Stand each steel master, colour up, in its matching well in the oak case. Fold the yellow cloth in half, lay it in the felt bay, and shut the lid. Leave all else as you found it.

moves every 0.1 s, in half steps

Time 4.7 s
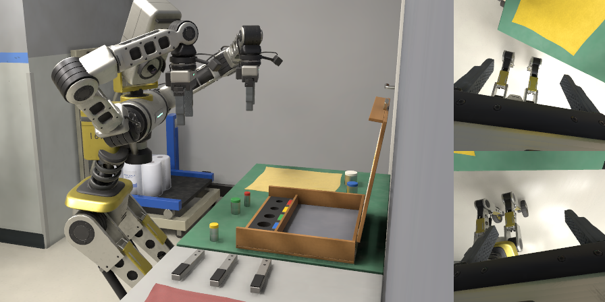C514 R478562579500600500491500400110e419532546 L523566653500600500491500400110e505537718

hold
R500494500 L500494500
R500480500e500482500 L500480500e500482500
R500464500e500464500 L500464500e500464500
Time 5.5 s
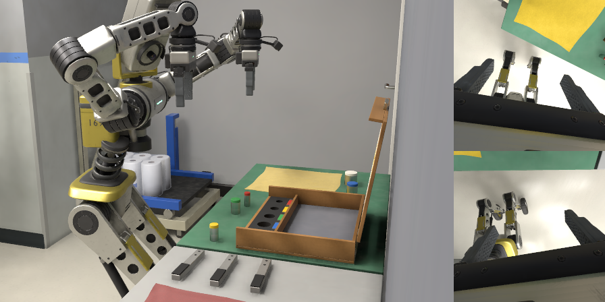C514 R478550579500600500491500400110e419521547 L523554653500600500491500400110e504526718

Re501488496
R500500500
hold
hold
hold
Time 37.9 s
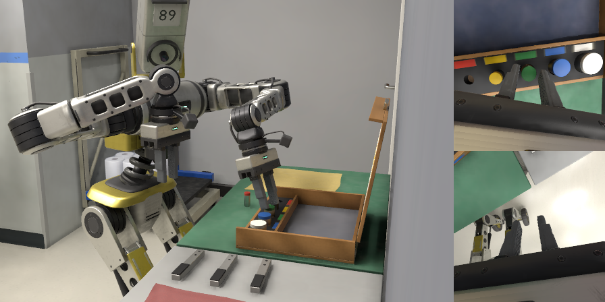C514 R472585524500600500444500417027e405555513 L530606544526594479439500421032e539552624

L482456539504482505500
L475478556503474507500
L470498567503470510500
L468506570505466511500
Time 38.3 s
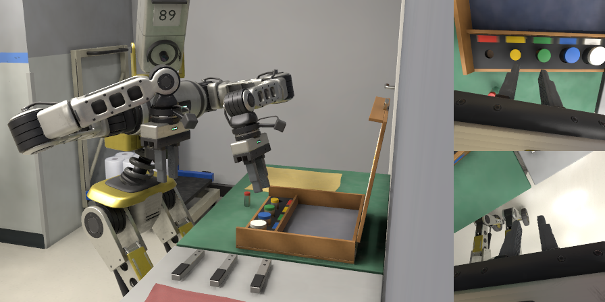C514 R472585524500600500444500417027e405555513 L525601555525596485453499412032e542548628

L466508572506466512500
L466508572506466512500
L467508567505468511500
L474508555504474508500
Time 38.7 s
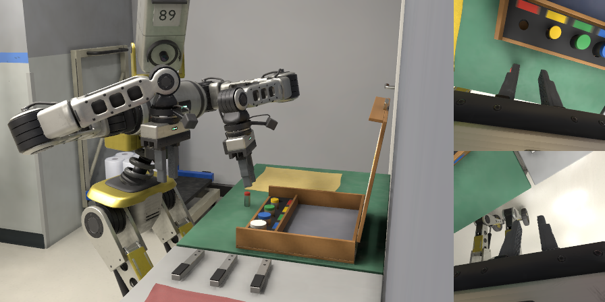C514 R472585524500600500444500417027e405555513 L518602570520598494477499403032e547548634

L481506541505480506500
L489502522
hold
L499500502500500500500
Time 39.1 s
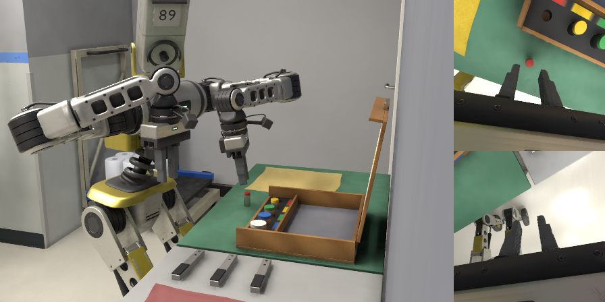C514 R472585524500600500444500417027e405555513 L516603576517598498485501401032e548548636

hold
hold
L507524497
L511546498
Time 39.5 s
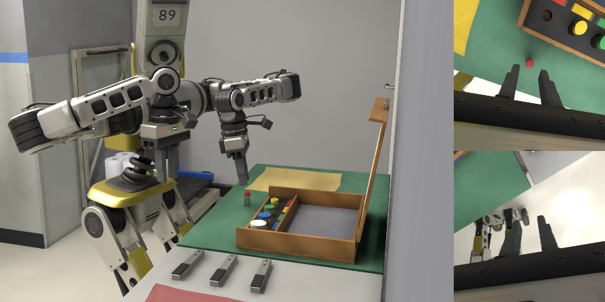C514 R472585524500600500444500417027e405555513 L516604576518598498485500401032e548549636

L512552501
L507542500499500502500
L503524500
hold
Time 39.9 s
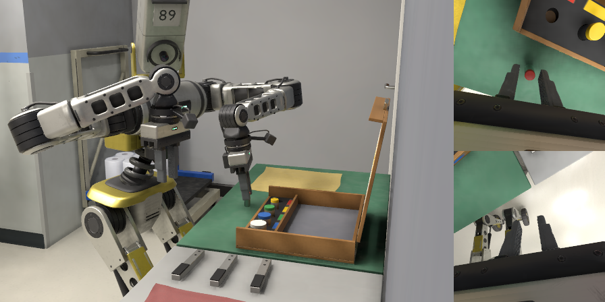C514 R472585524500600500444500417027e405555513 L518613576517599498485500401032e549554636

hold
L500500500500500500468
hold
hold
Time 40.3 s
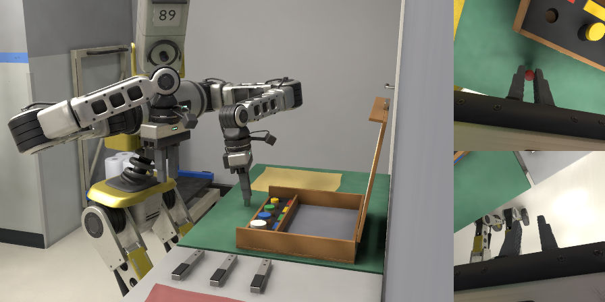C514 R472585524500600500444500417027e405555513 L518613575517599498485500401015e549554636

hold
L500498500
L500480500
L504460498500498500500
L519454494500490500500
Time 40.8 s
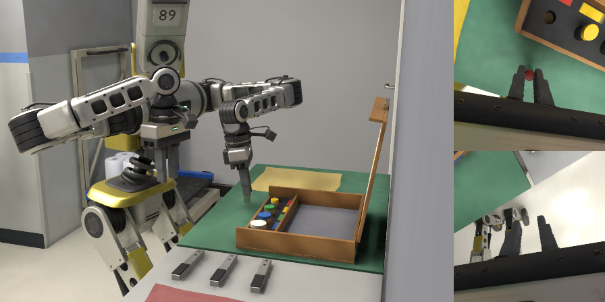C514 R472585524500600500444500417027e405555513 L518609575517599498486500401015e549552636

L537462489500482500500
L554478486500474500500
L563492483501470498500
L564500482501470498500
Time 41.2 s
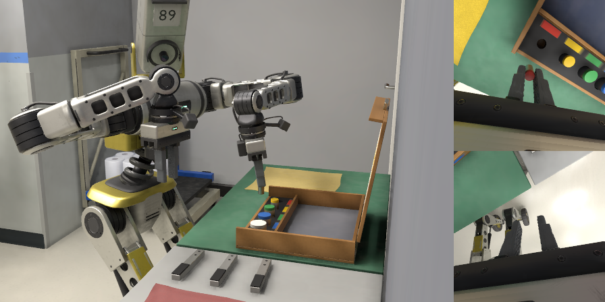C514 R472585524500600500444500417027e405555513 L529604572517599501504501400015e550549637

L559502483498472499500
L544508487498478499500
L527514492500488500500
L512510496500496500500
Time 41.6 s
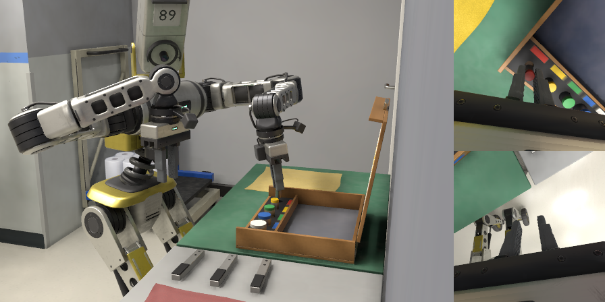C514 R472585524500600500444500417027e405555513 L538606569517599504520501402015e549551637

hold
hold
hold
L500504500
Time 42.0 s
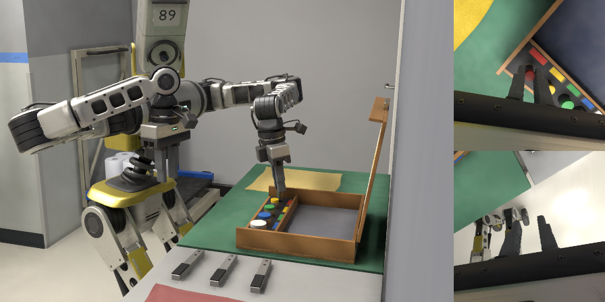C514 R472585524500600500444500417027e405555513 L539606569517599504520500402015e550551637

L499510502
L499516502
L499518502
L500520500
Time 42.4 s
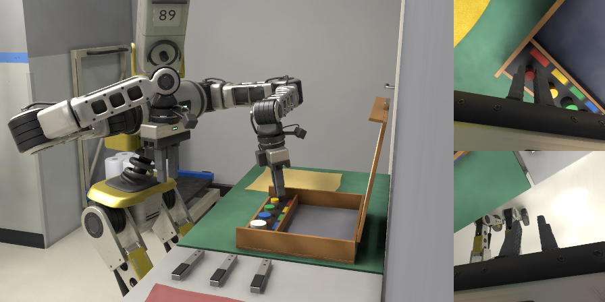C514 R472585524500600500444500417027e405555513 L539609570517599504520500402015e550553637

L500520500
hold
L500504500
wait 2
L500502500500498500514
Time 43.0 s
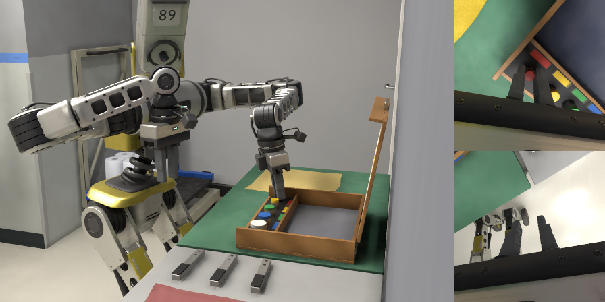C514 R472585524500600500444500417027e405555513 L539611570517599504520500402015e550554637

L500502500500498500508
L500502500500500500500
hold
R509502509500504500507 L500488500
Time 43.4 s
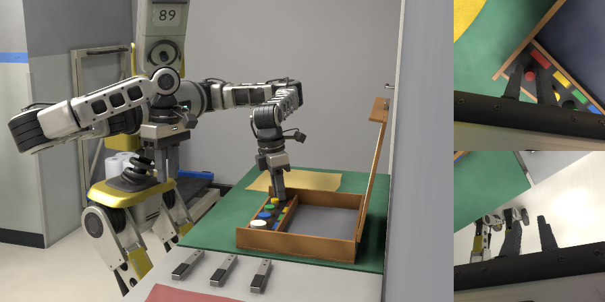C514 R472585524500600500444500417027e405555513 L539612570517598504521500402023e550554637

R525506527500512500500 L500468500
R543510547500522500500 L503452510500496500511
R558514563500528500500 L509446526499490502500
R567514572500532500500 L515458548498484503500
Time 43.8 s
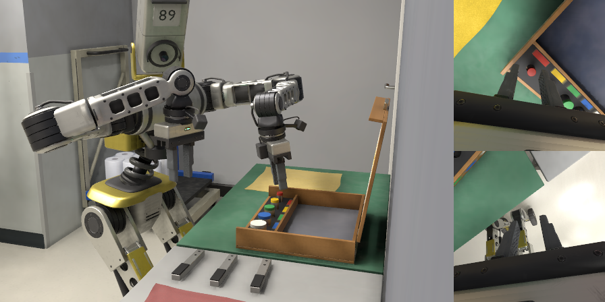C514 R480587533500600500433500426034e415553511 L539603572516599504524500403034e551550639

R571516577500534500500 L521480571498476503500
R569516576500536500500e593482504 L524496583498470503500
R569516576501536498500e592482511 L527500587497470505500
R570514574501536498500e595486518 L527502587497470505500
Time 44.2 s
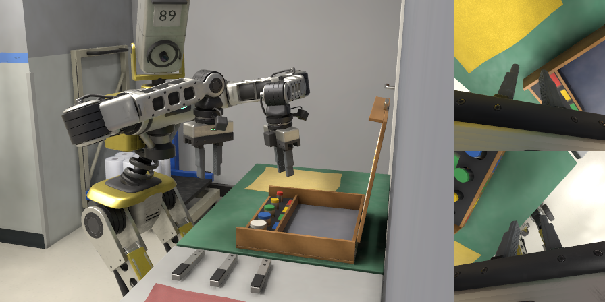C514 R496590549500600500416499446034e436550512 L545600589513599504543498410034e558549656

R569516576501534498500e595488525 L525504586498468503500
R567516574500534500500 L525504586498468503500
R567514574500536500500 L527502587497470505500
R570516574501536498500 L527502587497470505500
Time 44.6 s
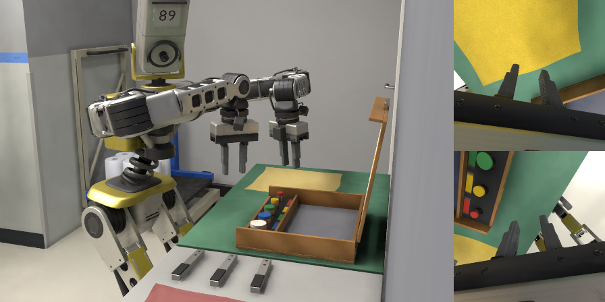C514 R511593565499600500405499470034e457548519 L551601608509600504563497422034e561551676

R570516574501534498500 L527502587498470503500
R569516576501534498500 L525502586499470504500
R567516574498534499500 L525502586498470506500e480506594
R569516573498534499500 L527502587497470505500e473506594
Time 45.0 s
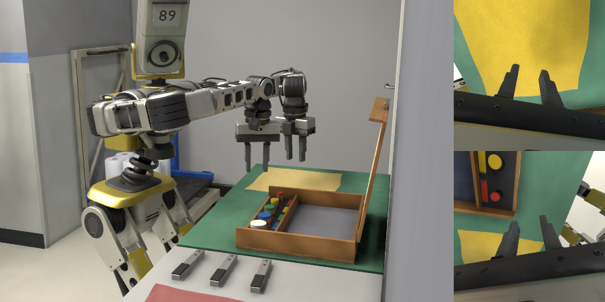C514 R526597581499600500400499495034e475547531 L556601626505600503579498438034e559553696

R570516574501534498500 L527502587498470503500
R567516574501534498500 L526502584498470503500
R567516574501534498500 L526502582498470503500
R562512565501530498500 L521502574498474503500
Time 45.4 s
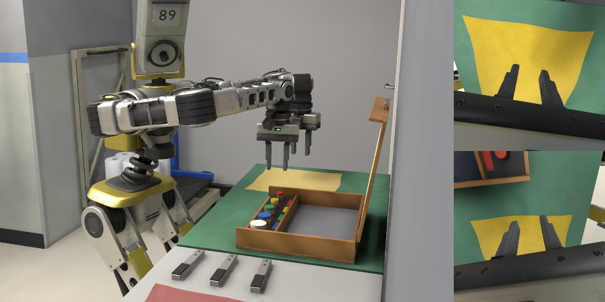C514 R541600598499600500402499521034e489548548 L562602645502600501591499458034e551556715

R549510549500524497500 L517502556498480503500
R529506528500516497500 L510500534499488502500
R512504511
hold
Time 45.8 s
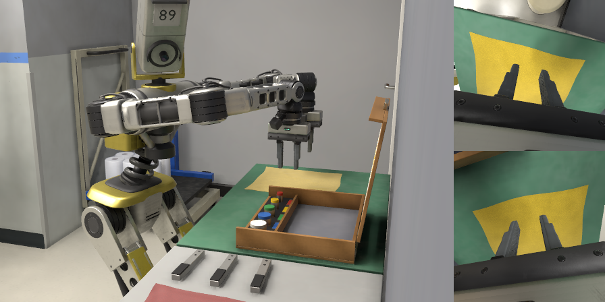C514 R548602605500600500406500533034e494549557 L565602653500600500594500467034e546557722

hold
hold
R500518500 L500520500
R502540501 L500542500500498500500
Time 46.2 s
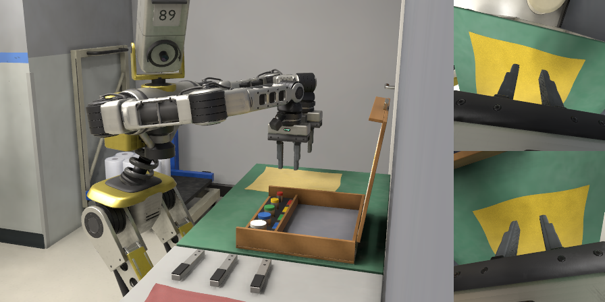C514 R548603605500600500406500533034e494550557 L565603653500600500594500467034e547557722

R503556500 L500556500
R500558500500498500500 L498558499
R500550500 L498550499
R500536500 L498536499
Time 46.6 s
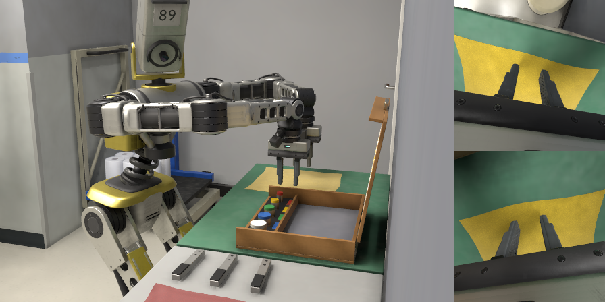C514 R548615605500600500405500532034e494556557 L564615653500600500595500468034e546560723

R500526500 L500528500
R500524500 L500524500
L500514500
R500506500500500500488 L500506500500500500490
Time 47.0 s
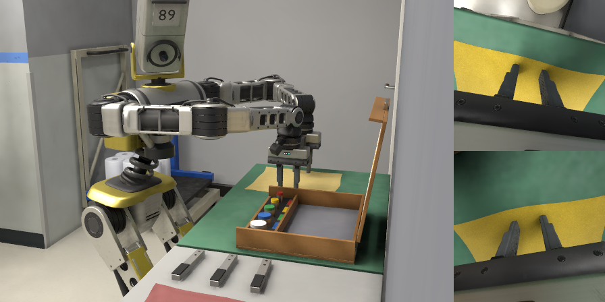C514 R548619605500600500405500532034e494558557 L564619653501600500595499468034e546561723

hold
R501508498500500500490 L500508500500500500490
R503506500500500500490 L500506500500500500490
R503506500500500500493 L500506500500500503490
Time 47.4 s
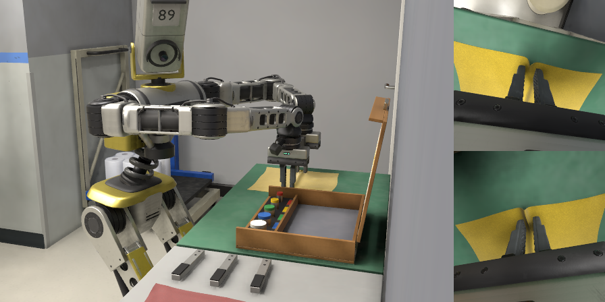C514 R548619605500600500405500532013e494558557 L564619653501600500595499468015e546561723

R501506498500500500493 L503506500499498502492
R501508498 L502508501500500500495
R501506498499500502495
R501504498 L499504502
